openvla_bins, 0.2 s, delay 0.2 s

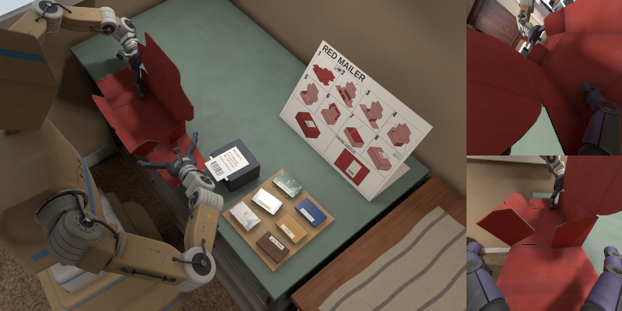R -214 -30 1427, -51 -54 67, 85 -46 27, 126, tips 0 -101 127, 0 101 130. L -276 -245 1529, 49 86 -17, -67 49 55, 76, tips 0 69 145, 0 -23 148. Base. Camera 1985, 0 -53 -84

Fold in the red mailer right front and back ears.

121 119 138 131 131 124 255 128 128 128 128 128 128 128 128 128 128 128 128 201 128 128 128 128 128 128 128 128 128
